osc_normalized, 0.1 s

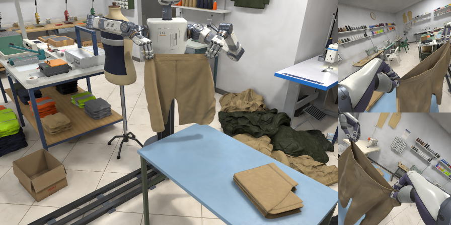R 588 -173 1294, 24 26 -93, 80 50 35, 0, tips 16 40 126, 23 53 127, 4 48 125, -13 47 122, -28 49 110. L 589 165 1291, 16 -50 -85, -89 29 -34, 0, tips 16 -39 125, 22 -51 126, 6 -50 127, -13 -47 122, -28 -49 109. Base. Camera 2117 -286 1725, -88 13 -46, 14 99 0

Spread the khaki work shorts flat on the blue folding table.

[0.000, 0.000, 0.000, 0.000, 0.000, 0.000, 1.00, 0.000, 0.000, 0.000, 0.000, 0.000, 0.000, 0.000, 0.000, 0.000, 0.000, 0.000, 0.000, 0.000, 0.000, 0.000, 0.000, 0.000, 0.000, 0.000, 0.000, 0.000, 1.00, 0.000, 0.000, 0.000, 0.000, 0.000, 0.000, 0.000, 0.000, 0.000, 0.000, 0.000, 0.000, 0.000, 0.000, 0.000, 0.000, 0.000, 0.000]
